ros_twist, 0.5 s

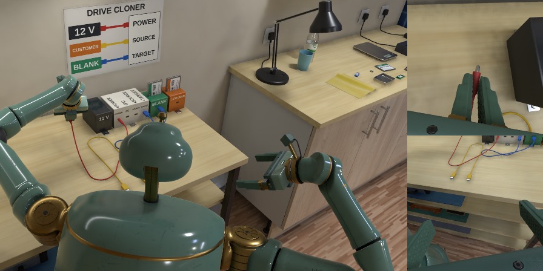R 359 -242 222, 41 76 -50, 91 -41 11, 110. L 683 392 80, 47 24 -85, 44 -90 -1, 9. Base. Camera -540 -116 938, 82 2 -57, 10 -99 12

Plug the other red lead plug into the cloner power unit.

right_twist: {linear: {x: 0.000, y: 0.000, z: 0.000}, angular: {x: 0.00, y: 0.00, z: 0.00}}
right_gripper: {position: 0.110}
left_twist: {linear: {x: -0.019, y: -0.209, z: 0.007}, angular: {x: 0.02, y: -0.01, z: 0.43}}
left_gripper: {position: 0.000}
cmd_vel: {linear: {x: 0.000, y: 0.000}, angular: {z: 0.000}}
